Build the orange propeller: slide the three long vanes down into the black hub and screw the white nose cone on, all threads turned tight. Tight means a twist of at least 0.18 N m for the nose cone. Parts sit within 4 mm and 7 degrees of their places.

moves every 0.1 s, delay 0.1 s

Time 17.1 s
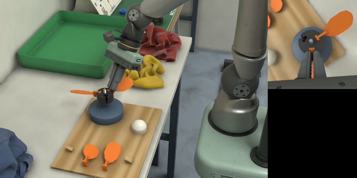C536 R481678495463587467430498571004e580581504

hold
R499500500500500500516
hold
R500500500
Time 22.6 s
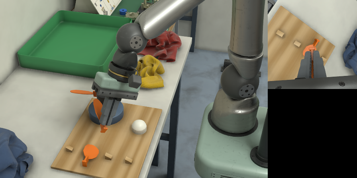C536 R479669446467590470422457455004e574582500

R499500522532460513500
R499500523533460509500
R499500523534459505500
R499500522534459501500
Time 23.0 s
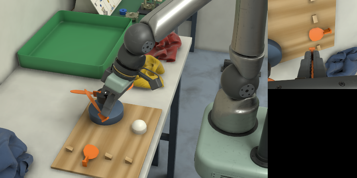C536 R479669455460591492476481405004e577581500

R499500522534460497500
R499501523533459493500
R499500522532459489500
R499500522531460485500
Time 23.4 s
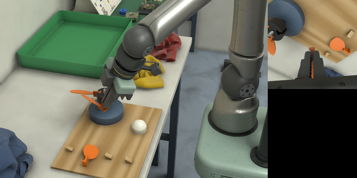C536 R478669467462591516546534418004e573582499

R499500522530460482500
R499500523528460477500
R499500522526461474500
R499501520521465473500
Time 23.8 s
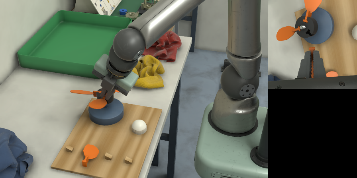C536 R478669476471590534587539471004e567582498

R500500517517470475500
R499500512511479481500
R500500507506488488500
R500500504502494494500
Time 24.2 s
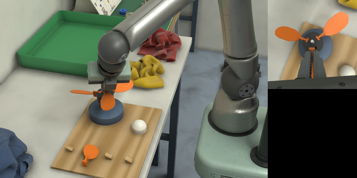C536 R478669483485587547598506520004e559584496

hold
hold
hold
R500501500501501501500
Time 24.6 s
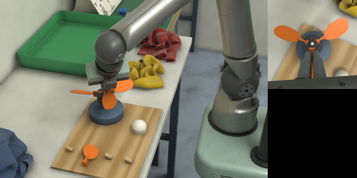C536 R478669484487587548597500526004e558584496

R501503499
R501506499
R500507500
R500508500
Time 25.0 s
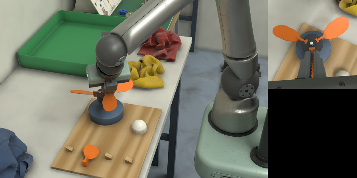C536 R478671484487586549597500525004e558584496

R500508500
R500507500
R500504500
R500502500
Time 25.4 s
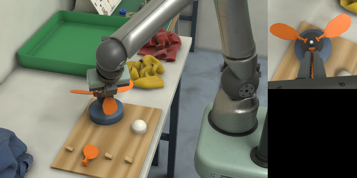C536 R478674484487586549597500525004e556585496

hold
hold
hold
R500503500
R500506500
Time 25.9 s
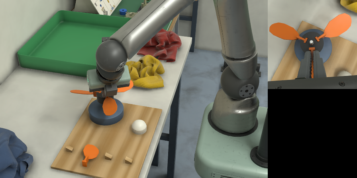C536 R478674484487586549597501525004e556585496

R500507500
R500507500
R500506500
R500504500
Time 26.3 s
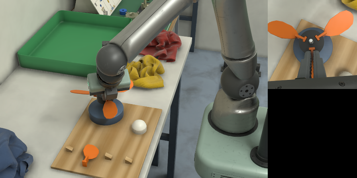C536 R478678484487586549597500525004e555585495

R500502500
hold
hold
R500500500500500500516
hold
